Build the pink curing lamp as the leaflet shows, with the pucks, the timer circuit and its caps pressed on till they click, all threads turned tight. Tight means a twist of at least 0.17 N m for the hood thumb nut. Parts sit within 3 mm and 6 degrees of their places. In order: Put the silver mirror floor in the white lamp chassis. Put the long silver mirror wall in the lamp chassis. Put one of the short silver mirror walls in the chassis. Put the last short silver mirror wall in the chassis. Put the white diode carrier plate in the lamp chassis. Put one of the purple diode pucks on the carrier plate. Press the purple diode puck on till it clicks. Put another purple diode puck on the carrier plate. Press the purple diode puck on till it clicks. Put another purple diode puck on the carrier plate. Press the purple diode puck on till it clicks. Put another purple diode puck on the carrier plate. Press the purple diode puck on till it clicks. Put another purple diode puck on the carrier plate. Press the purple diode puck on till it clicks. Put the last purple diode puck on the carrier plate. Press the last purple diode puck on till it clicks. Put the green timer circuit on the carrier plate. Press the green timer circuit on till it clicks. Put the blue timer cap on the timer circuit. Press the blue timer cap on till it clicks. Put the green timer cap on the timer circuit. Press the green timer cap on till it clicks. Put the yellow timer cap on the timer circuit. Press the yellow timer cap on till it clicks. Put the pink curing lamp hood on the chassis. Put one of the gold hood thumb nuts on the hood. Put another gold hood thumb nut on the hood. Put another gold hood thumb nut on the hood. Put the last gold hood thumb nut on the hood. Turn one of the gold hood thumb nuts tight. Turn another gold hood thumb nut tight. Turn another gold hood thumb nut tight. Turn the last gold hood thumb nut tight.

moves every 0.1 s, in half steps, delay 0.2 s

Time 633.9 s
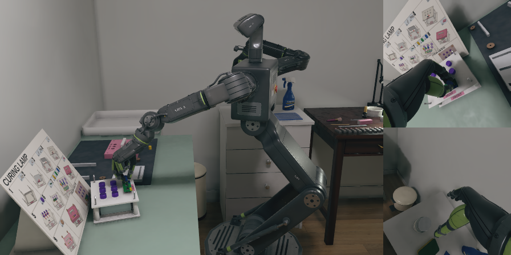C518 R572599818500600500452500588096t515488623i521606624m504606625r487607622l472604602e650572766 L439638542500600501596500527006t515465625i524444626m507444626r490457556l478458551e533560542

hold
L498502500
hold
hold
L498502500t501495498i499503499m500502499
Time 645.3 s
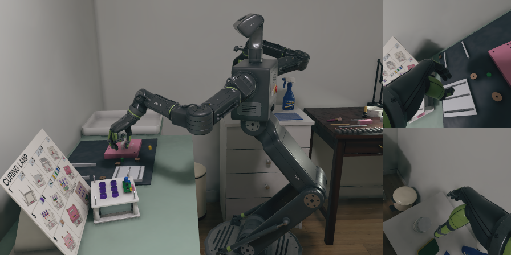C518 R571599818500600500452500588096t515488623i521606624m504606625r487607622l472604602e650572766 L424632607499600501597500524025t515473625i524433625m506433626r490460566l478461560e499596559

L481538575
L490556545
L496556520
L500546504
L500526498
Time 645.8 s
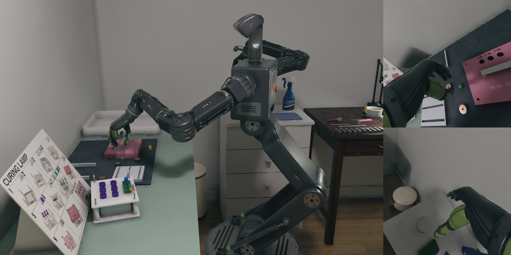C518 R571599818500600500452500588096t515488623i521606624m504606625r487607622l472604602e650572766 L420641629500600501597499524025t515473625i524433625m506433626r490460566l478461560e489606572

hold
hold
hold
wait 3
L500500496
hold
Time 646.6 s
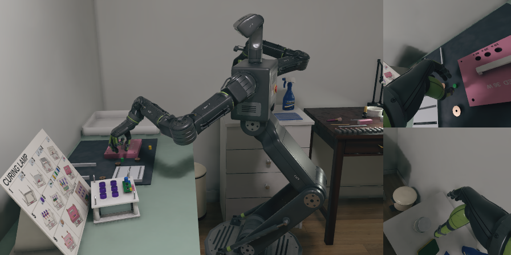C518 R571599818500600500452500588096t515488623i521606624m504606625r487607622l472604602e650572766 L420646629500600501597500524025t515473625i524433625m506433626r490460566l478461560e490607572

hold
hold
L500520498
L500540496500498500500
L500542496
L498534498500498500500
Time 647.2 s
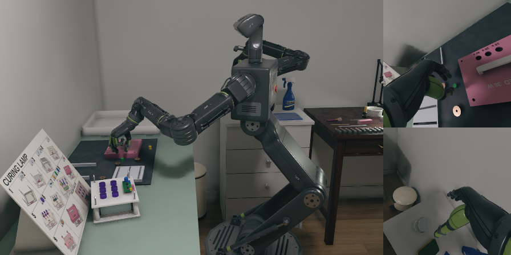C518 R571599818500600500452500588096t515488623i521606624m504606625r487607622l472604602e650572766 L420649628500600501597500524025t515473625i524433625m506433626r490460566l478461560e491608572

L498528500
L500522500
L500512498
hold
Lm500501500
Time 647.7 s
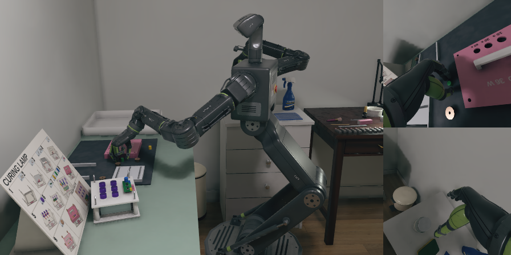C518 R571599818500600500452500588096t515488623i521606624m504606625r487607622l472604602e650572766 L420657628500600501597500525025t515473625i524433625m506433626r490460566l478461560e492611572

Lt500494500i500505500m500506500
hold
Lt500493500i500506500m500506500
Lt500492499i500506500m500506499
Lt500492499i500506500m500506499
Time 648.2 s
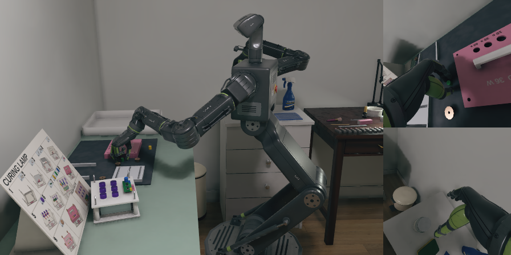C518 R572599818500600500452500588096t515488623i521606624m504606625r487607622l472604602e650572766 L420657628500600501597499525017t515470625i524438626m506438626r490460566l478461560e492611572

Lt500492499i500506500m500506500
Lt500493499i500506499m500505500
Lt500498499i499501499m500505500
Lt501494498i499503499m500501499
Lt501489497i499505499m500502498r500500498l501500498
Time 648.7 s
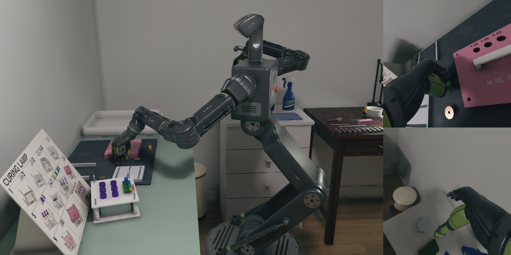C518 R572599818500600500452500588096t515488623i521606624m504606625r487607622l472604602e650572766 L420657628500600501597499525007t515467625i524444626m506446626r490460566l478461560e492611572

Lt501486496i499506498m500502498r500500497
L500496500l501499497
L500488500t501489497m499504498r500500497
L498472500i498506498r500500497l501500497
L498458500t502490497l500500498
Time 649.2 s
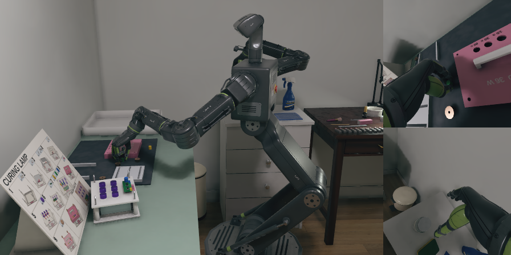C518 R571599818500600500452500588096t515488623i521606624m504606625r487607622l472604602e650572766 L420656628500600501597499525005t514465625i524444626m506445625r490460563l479460557e492610572

L500442500r500500497l500500498e490474495
L500432500l500500498
L500430498r500499497l500499498
L500434500500500500500
L498446500
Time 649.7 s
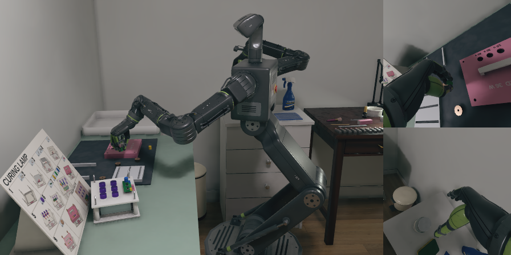C518 R571599818500600500452500588096t515488623i521606624m504606625r487607622l472604602e650572766 L420640628500600501597500525005t514465625i524444626m506445625r490460558l478460553e490605572

L500462500r500499499l500499498
L500480500
hold
L500498498i498507497r500499499
hold
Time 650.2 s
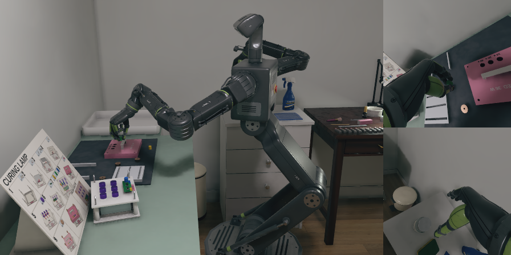C518 R571599818500600500452500588096t515488623i521606624m504606625r487607622l472604602e650572766 L420632628500600501597500525005t514465625i524444626m506445625r490458557l478459551e488602572

hold
hold
L504500474
L513500445
L519500419
